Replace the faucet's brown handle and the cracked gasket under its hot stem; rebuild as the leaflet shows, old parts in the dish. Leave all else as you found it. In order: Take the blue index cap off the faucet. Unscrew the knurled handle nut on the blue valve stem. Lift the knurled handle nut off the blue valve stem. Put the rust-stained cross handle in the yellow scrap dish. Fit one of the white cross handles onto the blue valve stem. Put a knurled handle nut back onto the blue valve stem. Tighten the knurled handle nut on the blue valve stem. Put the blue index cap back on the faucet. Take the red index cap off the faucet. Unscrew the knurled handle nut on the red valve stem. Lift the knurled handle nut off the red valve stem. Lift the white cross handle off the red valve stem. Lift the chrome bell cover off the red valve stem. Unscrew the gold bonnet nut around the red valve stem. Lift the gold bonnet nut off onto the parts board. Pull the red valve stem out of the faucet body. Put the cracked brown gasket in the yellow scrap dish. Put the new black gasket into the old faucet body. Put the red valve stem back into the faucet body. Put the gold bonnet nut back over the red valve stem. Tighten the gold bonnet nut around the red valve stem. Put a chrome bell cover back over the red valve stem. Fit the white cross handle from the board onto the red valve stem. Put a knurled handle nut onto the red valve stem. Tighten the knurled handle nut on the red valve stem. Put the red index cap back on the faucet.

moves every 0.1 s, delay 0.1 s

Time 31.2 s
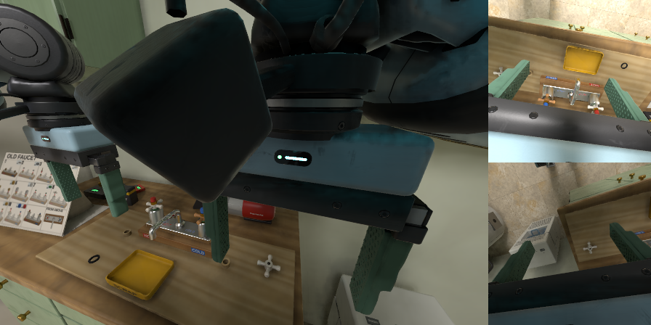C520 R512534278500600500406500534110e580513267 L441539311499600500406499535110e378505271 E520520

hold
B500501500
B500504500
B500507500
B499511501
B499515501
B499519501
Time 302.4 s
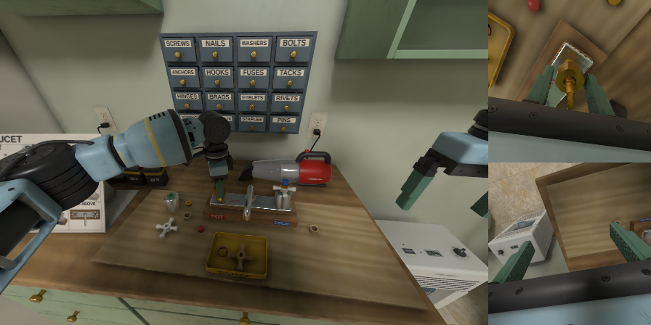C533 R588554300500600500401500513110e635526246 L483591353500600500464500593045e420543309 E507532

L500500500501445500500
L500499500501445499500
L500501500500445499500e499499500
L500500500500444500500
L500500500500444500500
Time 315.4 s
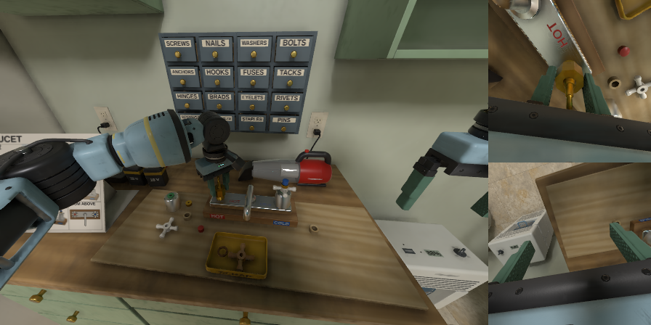C533 R588554300500600500401500513110e635526246 L483591353500600500417501444038e420542309 E507532

L500500500499526501500
L500500500500509501500
hold
hold
L500500500500512501500e502497500
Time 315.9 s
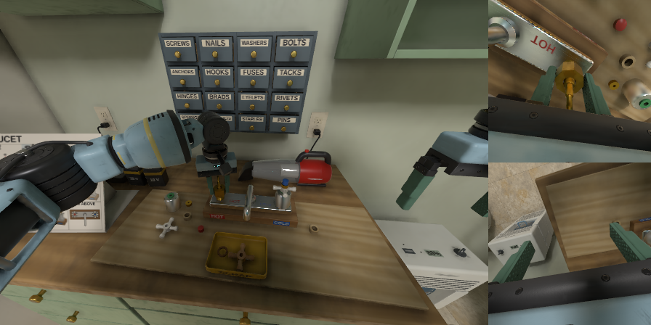C533 R588554300500600500401500513110e635526246 L483591352501600500402501479038e420543309 E507532

L500500500500524501500
L500500500500529501500
L500500500500530501500
L500500500500530501500
L500500500500529501500e502498501
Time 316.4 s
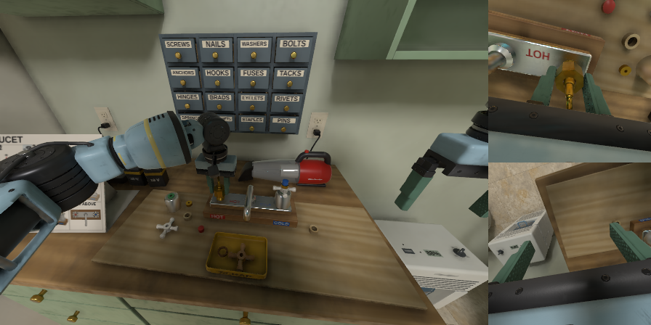C533 R588554300500600500401500513110e636527247 L483592353501600500402501519038e420543309 E507532

L500500500500530501500
L500500500500491500500
hold
hold
hold
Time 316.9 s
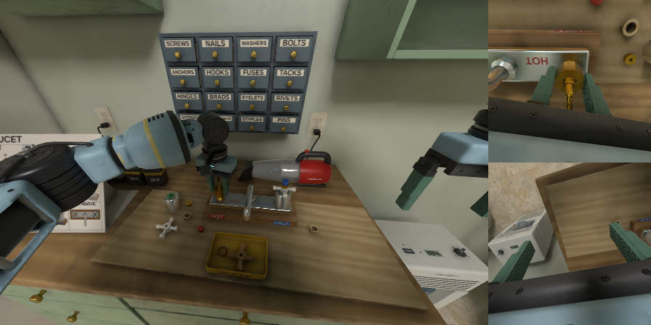C533 R588554300500600500401500513110e635526246 L483592353501600500406501534038e420543309 E507532

hold
L500500500500507500500
L500500500500513501500
L500500500500511501500
hold
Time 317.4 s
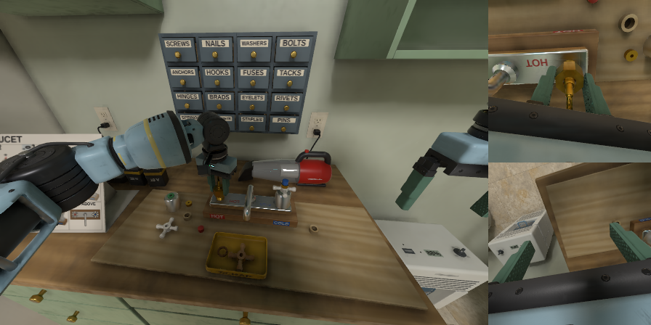C533 R588554300500600500401500513110e635526246 L483592353500600500409500541039e420544309 E507532

hold
L500500500500502500514
L500500500500502500513
hold
hold
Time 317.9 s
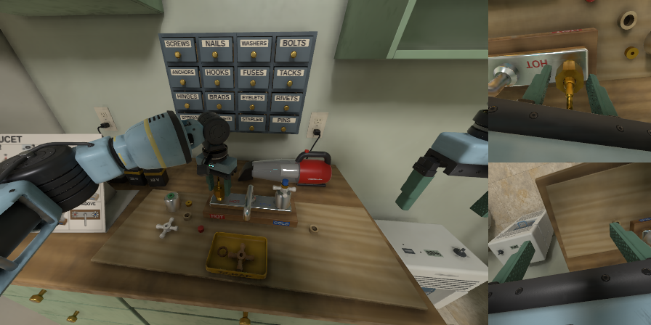C533 R588554300500600500401500513110e635526246 L483592353501600500410500543051e420544309 E507532

hold
hold
L500485500
L499470500500500500512
L492457500501497500500
L483454500500494500500
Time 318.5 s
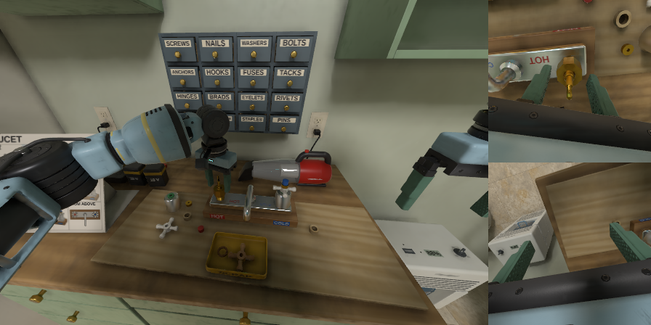C533 R588554300500600500401500513110e635526246 L482585353500600500410500544060e420541309 E507532

L468462500500493500500e481480492
L455476501500493500500e469487488
L448493501500492500500e464497487
L447508502499492500500
L451522501499493501500
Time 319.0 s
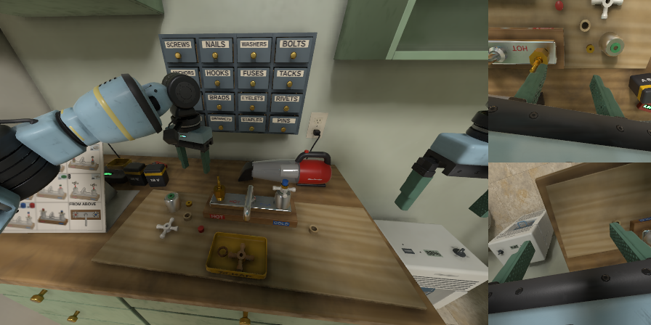C533 R588554300500600500401500513110e636527247 L464570353501600501405500532063e408534304 E507532

L456531501500493501500
L465540501500493500500
L474544501500493500500
L486540500500493500500e488515493
L494531500500493500500e494509496
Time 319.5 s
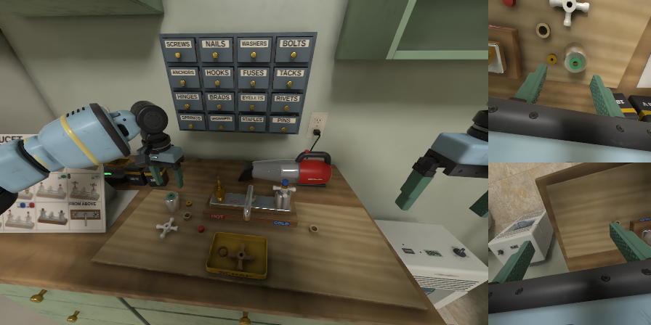C533 R588554300500600500401500513110e636526247 L442587354500600500402500519063e392544298 E507532

L499517500500495500500
hold
L500500500
hold
L500501501
L500510501500501500500
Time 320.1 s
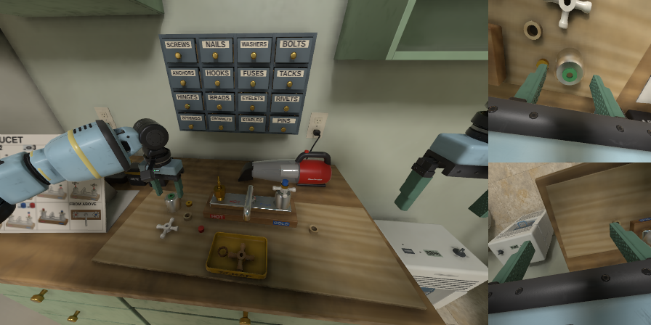C533 R588554300500600500401500513110e636527247 L441596354500600500401500512063e391547297 E507532

L500519501
L500518501500501500500
L500512501
L500506501
L500502500
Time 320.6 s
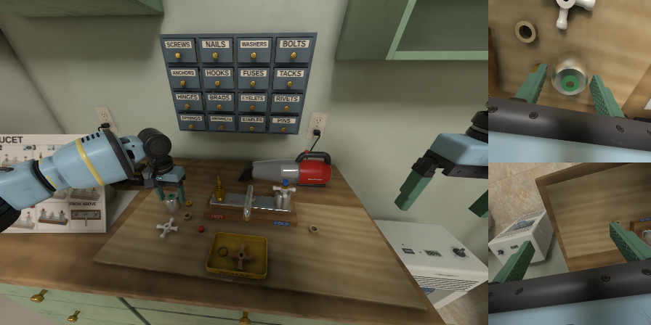C533 R588554300500600500401500513110e636527246 L441603354500600500401500513063e391550297 E507532

hold
L500500499500500500480
hold
L500500500
hold
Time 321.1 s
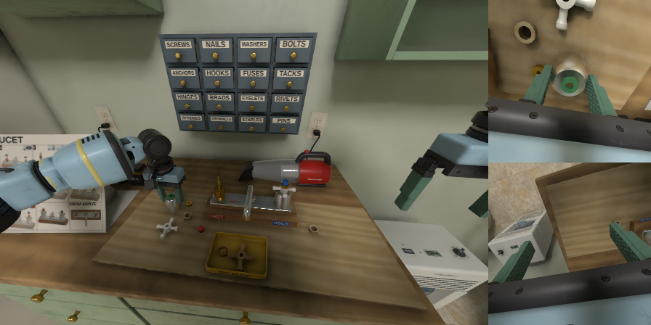C533 R588554300500600500401500513110e636527247 L441604354500600500401500513049e391550297 E507532

hold
L500500500500500500492
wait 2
L500497500
L500491500
L502476500
L506461500
L513451501e511477506
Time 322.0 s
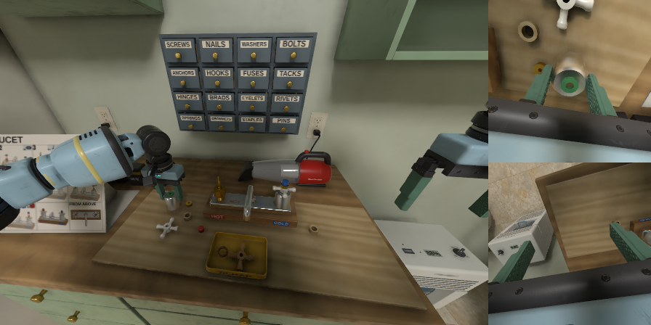C533 R588554300500600500401500513110e636527246 L441599354500600500401500513049e391548297 E507532

L521450500
L530453501
L536459501
L543464501
L547470500e539481514
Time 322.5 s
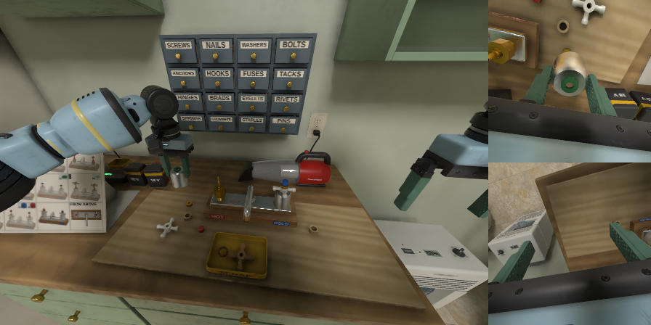C533 R588555301500600500401500513110e636527247 L454574355500600500401500514049e401537302 E507532

L551479500e540483511
L550486501
L542495501
L529504501
L514506500
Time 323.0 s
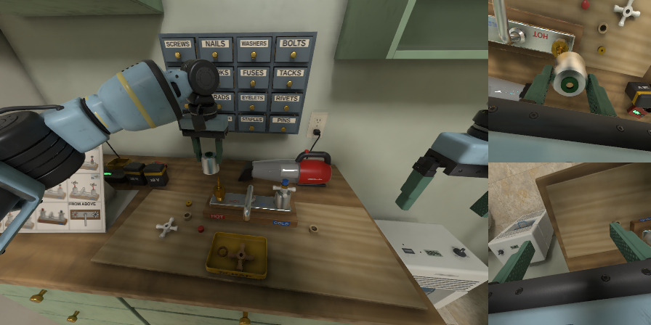C533 R588554300500600500401500513110e635526246 L479563355500600500401500514049e423529308 E507532

L504502500
hold
hold
L500504496
L499510492
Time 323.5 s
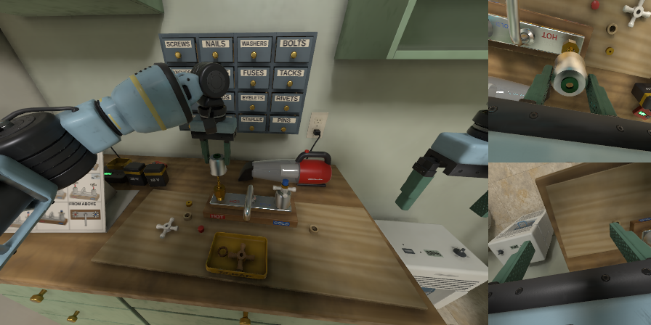C533 R588554300500600500401500513110e635526247 L483565355500600500401500514049e426530309 E507532

L499520494
L499528498
L499530500
L500526501e496511501
L500523500e496508500
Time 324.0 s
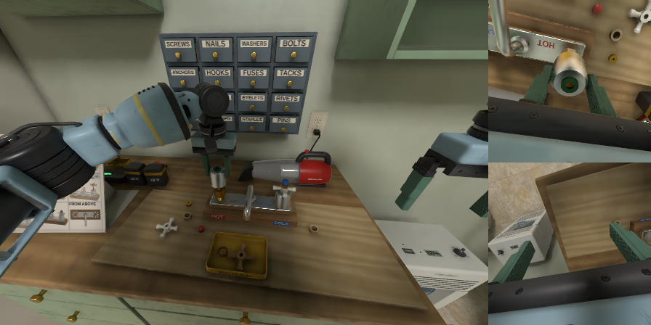C533 R588554300500600500401500513110e635526246 L483576353500600500401500513049e422536309 E507532

L500522500
L500521500
L500520500
L500515500
L500511500
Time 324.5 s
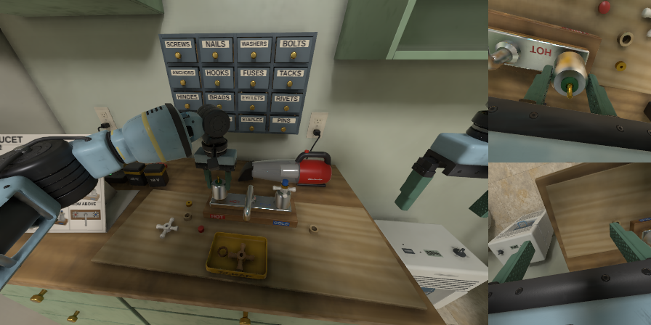C533 R588554300500600500401500513110e636527246 L483588353500600500401500513049e420542309 E507532

L500506500
hold
hold
L500501500500500500514
hold
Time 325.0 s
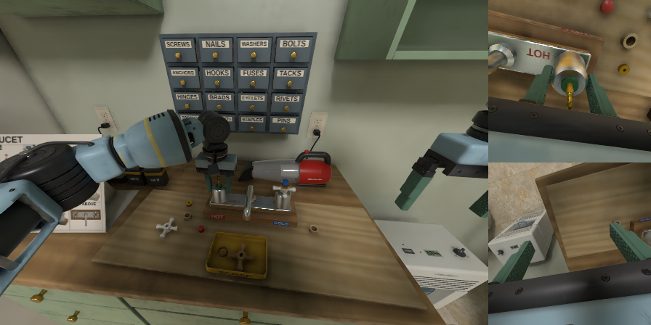C533 R588554300500600500401500513110e635527247 L483591353500600500401500513049e420543310 E507532

hold
hold
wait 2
L500492500
L498485499500500500518
L490480494
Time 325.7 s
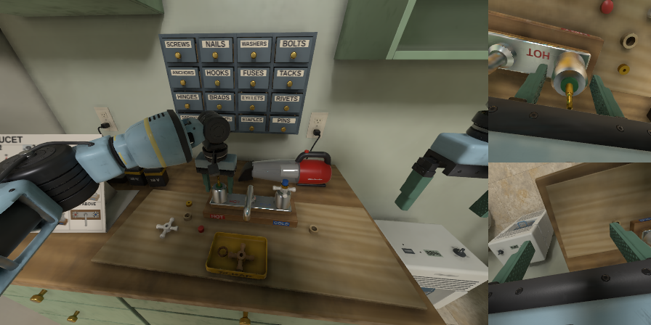C533 R588554300500600500401500513110e636527246 L483590353500600500401500513063e420543309 E507532

L478480488
L466486483500499500500e465492488
L459496478
L456505476
L457511477
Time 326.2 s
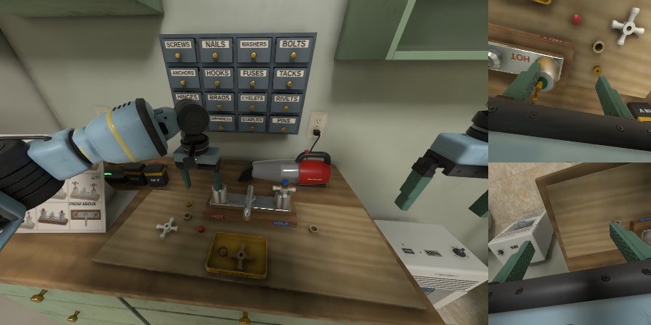C533 R588554300500600500401500513110e635527247 L469582346500600500401500513081e406540305 E507532

L459518478
L462524479
L467531482
L474536486500499500500e477512481
L485533492
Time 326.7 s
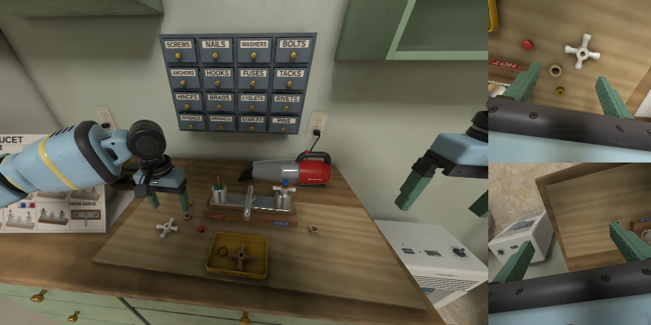C533 R588554300500600500401500513110e636527247 L448593334500600500401500513081e385546292 E507532

L494525497
L498514499
L499505499
hold
L500500500
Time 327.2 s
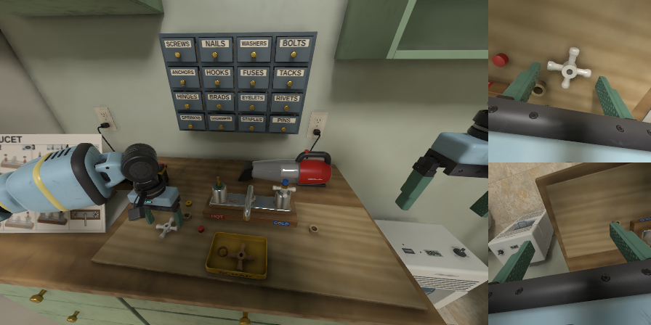C533 R588554300500600500401500513110e635526246 L444604332500600501401500512081e381550288 E507532

L500502500
L500508500
L500514500
L500514500
L500510500
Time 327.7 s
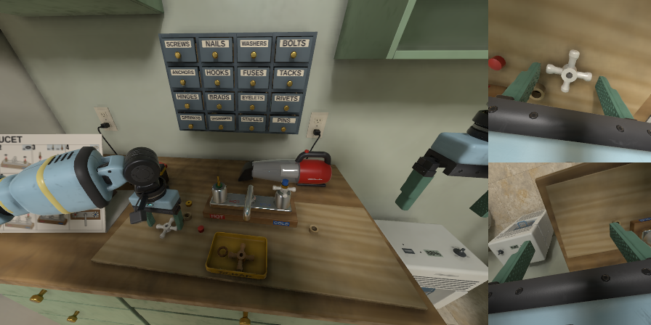C533 R588554300500600500401500513110e635526246 L444607332500600500401500512081e381551289 E507532

L500505500
hold
hold
L501500500500500500480
hold
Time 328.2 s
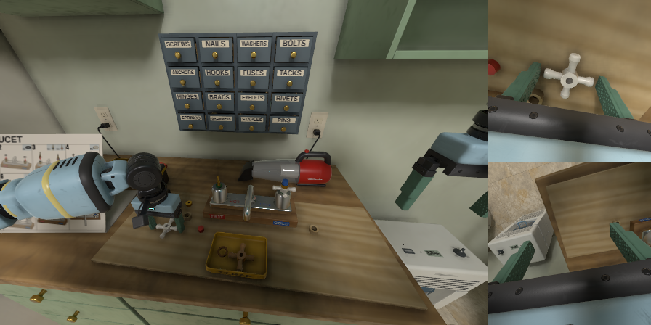C533 R588554300500600500401500513110e635526246 L444610332500600501401500512081e381552288 E507532

L500500500
hold
hold
L500500500500500500492
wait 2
L500497500
L500492500
L502478501
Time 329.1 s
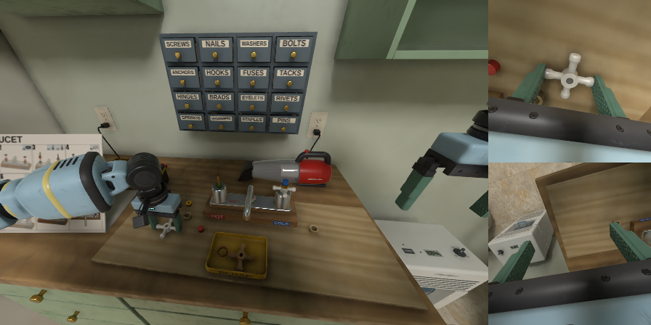C533 R588554300500600500401500513110e635526246 L444610332500600500401500512067e381552289 E507532

L504466502
L509457506e509481508
L515456509e514479512
L521458513
L526462515
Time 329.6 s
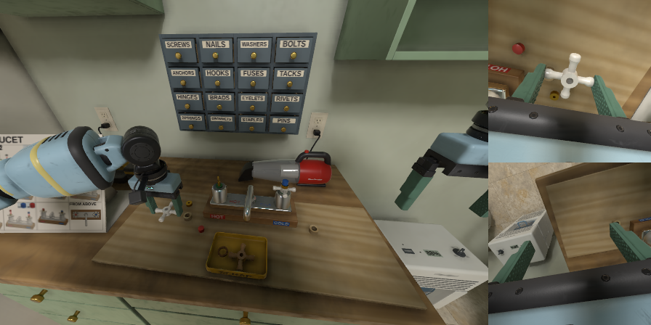C533 R588554300500600500401500513110e636527247 L448592334500600501401500512067e384545292 E507532

L530465518500501500500
L534470520
L537476522
L539480523
L540486524e545488516
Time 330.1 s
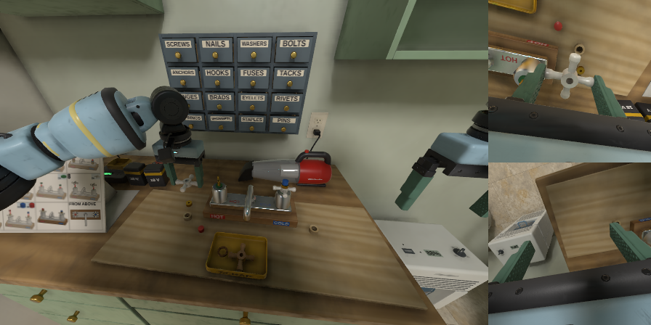C533 R588554300500600500401500513110e635526247 L464574344500600500401500513067e403537303 E507532

L538492523e546489514
L530500518e535495509
L521506513
L510506507
hold
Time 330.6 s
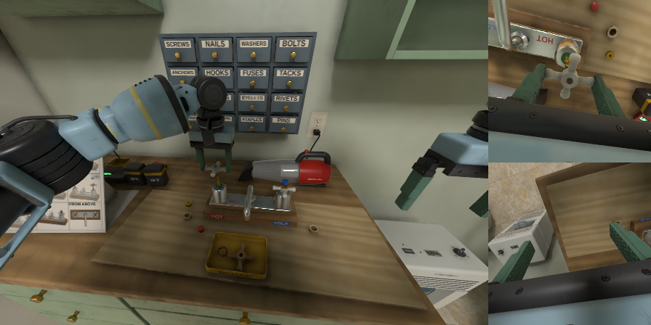C533 R588554300500600500401500513110e635526247 L482571354500600500401500513067e423533309 E507532

hold
hold
L499504496500501500500
L499509492
L499516494500501500500
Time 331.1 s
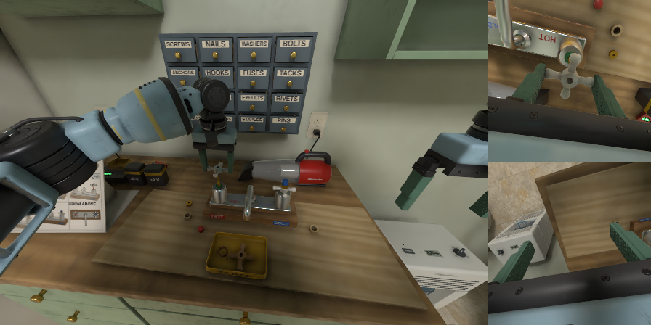C533 R588554300500600500401500513110e635526246 L483572354500600500401500513067e423534309 E507532

L500520498
L500515500
hold
hold
hold
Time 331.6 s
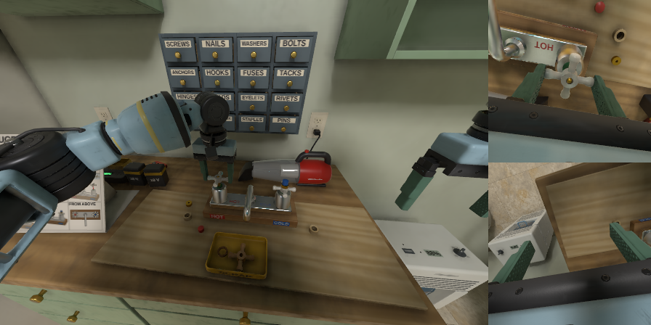C533 R588554300500600500401500513110e635526246 L483579353500600500401500514067e421537309 E507532

L500500500
L500503500
L500505500
L500505500
L500505500
L500506500
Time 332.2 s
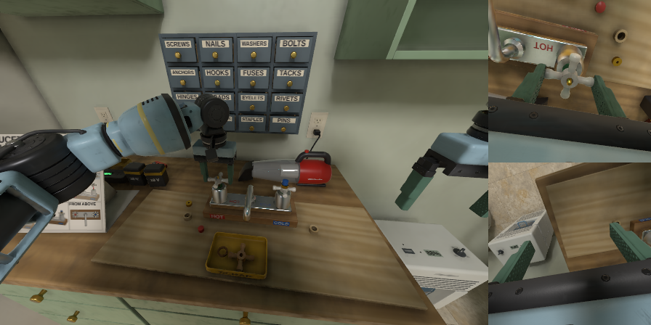C533 R588554300500600500401500513110e635526246 L483581353500600500401500514067e421538309 E507532

L500506500
L500505500
L500504500
L500503500
hold
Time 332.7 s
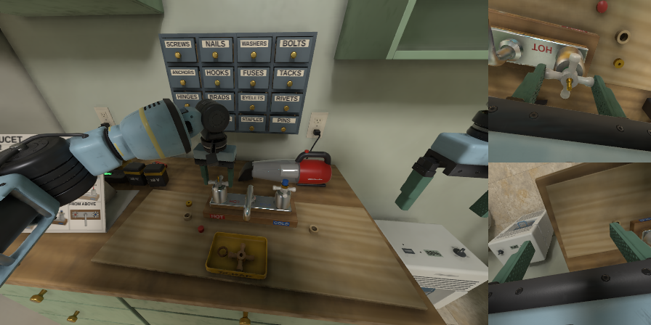C533 R588554300500600500401500513110e635526246 L483584353500600500401500514067e421540309 E507532

hold
L500501500500500500514
hold
hold
hold
hold
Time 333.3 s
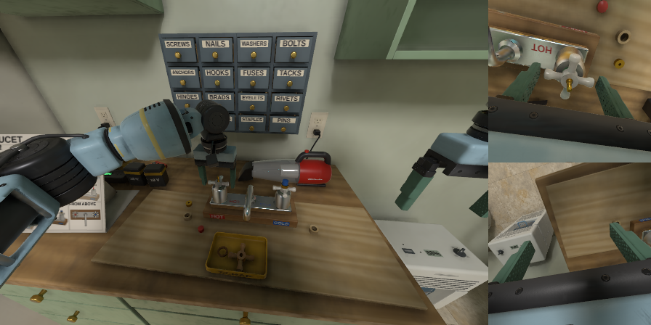C533 R588554300500600500401500513110e635527246 L482584353500600500401500514081e420540309 E507532

hold
L500486500
L498471500500500500460
L491461501500500500460e498478496
L481463502500500501460
L467479504
